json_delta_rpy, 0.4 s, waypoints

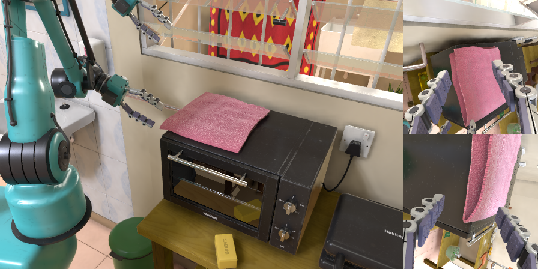R 412 -315 284, -5 -87 -49, -18 -47 86, 74. L 596 -299 489, 9 -74 -67, -25 -66 70, 61. Camera -456 -592 784, 84 12 -54, 15 -99 1

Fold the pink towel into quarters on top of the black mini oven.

{"right": {"position": {"x": 0.0, "y": -0.2, "z": -1.0}, "rotation": {"roll": -0.3, "pitch": 0.3, "yaw": 0.0}, "grip": 0.66}, "left": {"position": {"x": -0.7, "y": -0.6, "z": -0.3}, "rotation": {"roll": -0.2, "pitch": -0.1, "yaw": 0.4}}}
